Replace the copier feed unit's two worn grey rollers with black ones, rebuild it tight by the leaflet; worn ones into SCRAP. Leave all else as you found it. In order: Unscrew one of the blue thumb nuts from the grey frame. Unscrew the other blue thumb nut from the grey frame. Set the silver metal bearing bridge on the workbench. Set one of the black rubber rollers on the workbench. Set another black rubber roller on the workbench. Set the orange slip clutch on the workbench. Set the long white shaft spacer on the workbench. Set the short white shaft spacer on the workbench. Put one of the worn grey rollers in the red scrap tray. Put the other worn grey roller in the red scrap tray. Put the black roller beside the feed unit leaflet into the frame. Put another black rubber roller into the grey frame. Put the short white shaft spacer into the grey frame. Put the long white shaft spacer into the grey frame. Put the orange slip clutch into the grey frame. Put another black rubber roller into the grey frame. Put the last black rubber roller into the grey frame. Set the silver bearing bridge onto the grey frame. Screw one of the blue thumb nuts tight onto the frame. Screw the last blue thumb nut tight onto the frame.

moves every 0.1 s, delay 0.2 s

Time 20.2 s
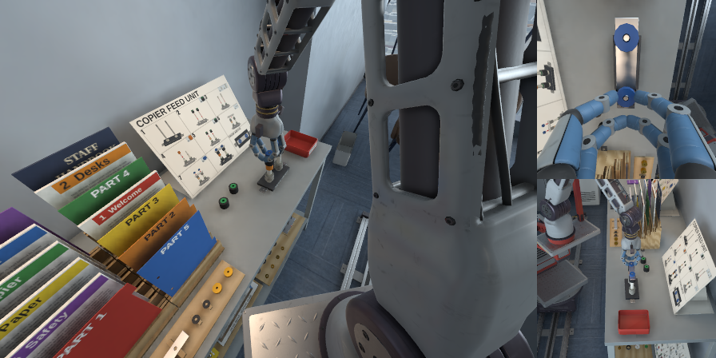C547 R502602374499600500597501477019t519482646i518517646m482505641r482495641e527477306 E491547

R509499502501439499500
R509499504501440500500
R508499506500440499500
R506499507500440499500
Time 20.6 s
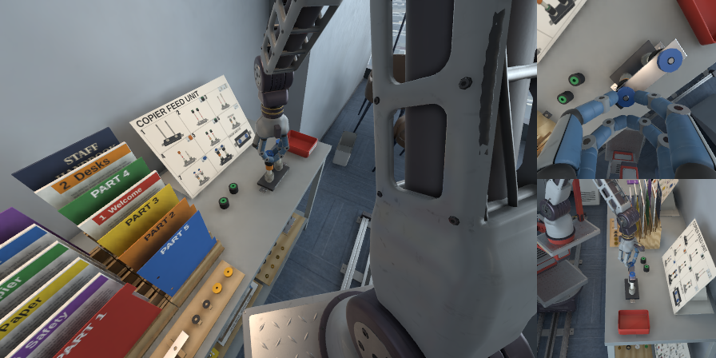C547 R505602374500600500585500553019t519483646i518517646m482505641r482495641e528476307 E491547

R504499508501440500500
R502499509501440500500
R500499509501440499500
R498499509500439499500
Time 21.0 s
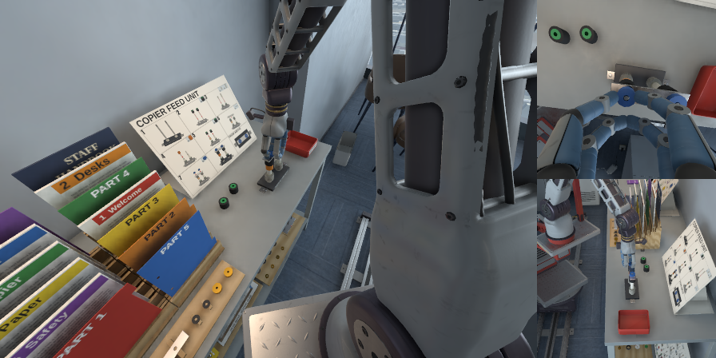C547 R507602378500600500502500600019t519483646i518518646m482505641r482495641e529477309 E491547

R496499508500439499500
R494499507501440500500i501453467
R493499505501440500500
R492499504500440500500
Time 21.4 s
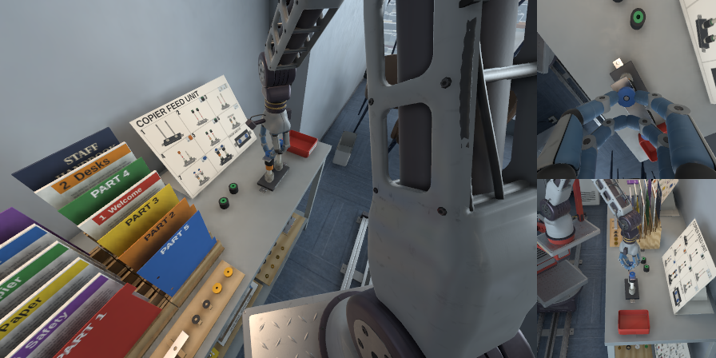C547 R506601381500600500431500573019t519483646i518518646m482505641r482495641e528479311 E491547

R491500502500440499500
R491499499500439499500
R491499497500439500500
R492500496500440500500
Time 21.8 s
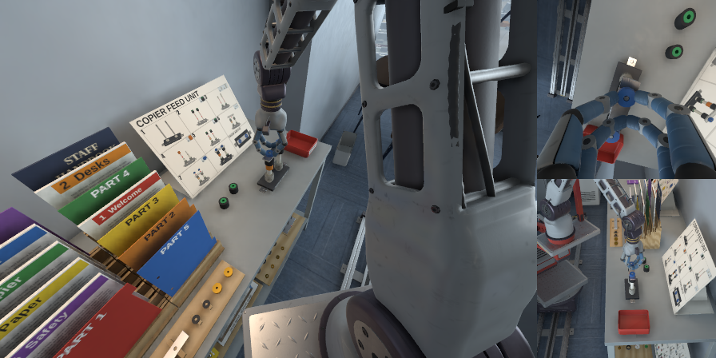C547 R502601382500600500402500482019t519483646i518518646m482505641r482495641e526480312 E491547

R493499494500440500500t500527486i501462478m500475484r500525484
R495499492500440500500t500510497i500485495m500491496r500509496
R496499492501444500500t500499500i500500501m500499500r500501500
R498500494501464500500i500501500m500501500r500499500
